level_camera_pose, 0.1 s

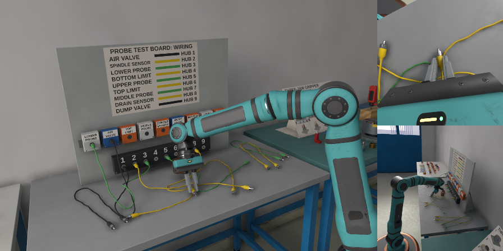R -11 563 965, 14 89 -43, -95 0 -32, 14. Base. Camera 582, -2 30 95, 100 5 0
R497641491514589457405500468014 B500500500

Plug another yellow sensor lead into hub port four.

R497641491514589457405500468000
